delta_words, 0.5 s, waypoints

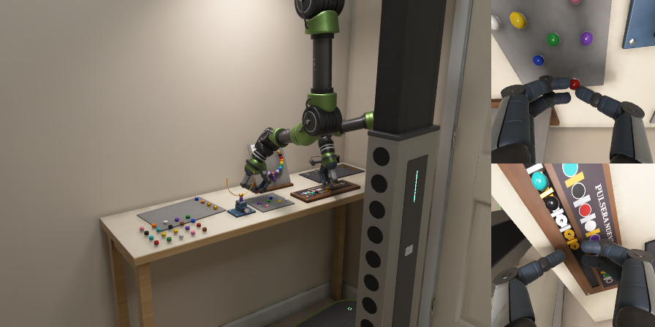R 348 651 1813, 4 100 3, -25 -2 97, 21, tips 0 -19 129, 12 19 131, -12 18 131. L 35 649 1744, 1 99 14, -94 6 -35, 5, tips 0 11 129, 12 -12 131, -12 -9 130. Base. Camera 1487, 0 29 96, 100 1 0

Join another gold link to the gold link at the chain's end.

R right 40 up 12 away 71 tipaway 1 ccw 27 tipleft 2 open 1t500500500i500500500m500500500 L right 86 up 18 away 15 cw 20 close 4t500499498i500504498m500500500 B500500500
